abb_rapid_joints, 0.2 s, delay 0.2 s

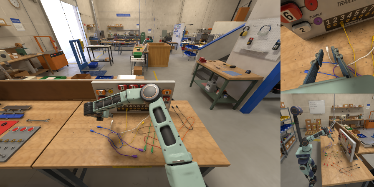R joints -9 67 67 91 -101 75 104, 550 399 134, 57 -5 -82, -5 -100 3, 34. Torso joints 433. Base. Head 0 34. Camera 8 136 728, 83 0 -56, 0 -100 0
MoveAbsJ [-8.6,66.6,66.8,90.7,-101.3,75.1,103.5], vmax, fine, tool0;
g_MoveTo 34.0;
Set_torso [433.1];
Set_base [0.0,0.0,0.0];
Set_head [0.0,34.1];

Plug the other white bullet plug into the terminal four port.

MoveAbsJ [-10.7,73.0,61.7,87.9,-107.4,70.7,106.6], vmax, fine, tool0;
Set_base [0.2,0.0,0.0];
